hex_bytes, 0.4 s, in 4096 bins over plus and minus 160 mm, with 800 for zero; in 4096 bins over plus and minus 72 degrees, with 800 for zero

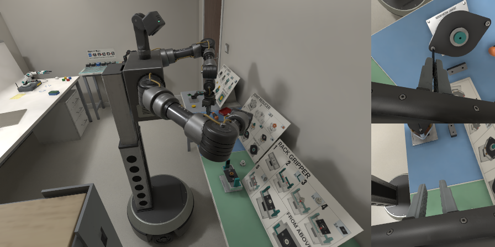R 192 616 833, -10 71 70, 99 0 14, 22. L 129 652 1106, -1 100 1, 50 0 86, 4. Base. Camera 818, -2 55 84, 100 4 0

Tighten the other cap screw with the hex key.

800800800800800800CBB80A7F8822800800800FFF800800800
